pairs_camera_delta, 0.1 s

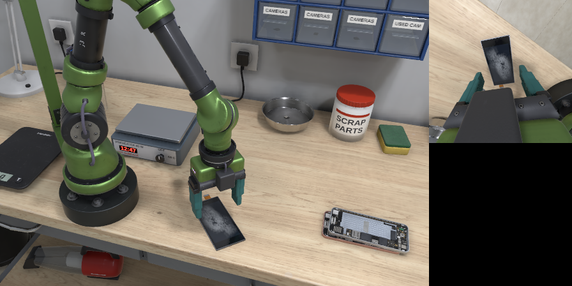R 5 125 828, 0 80 60, -91 25 -33, 80. Camera 656, 1 -80 -60

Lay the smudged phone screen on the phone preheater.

position x=+0 y=+0 z=+0 rotation rx=+0.0 ry=-0.1 rz=-0.2 grip=+3
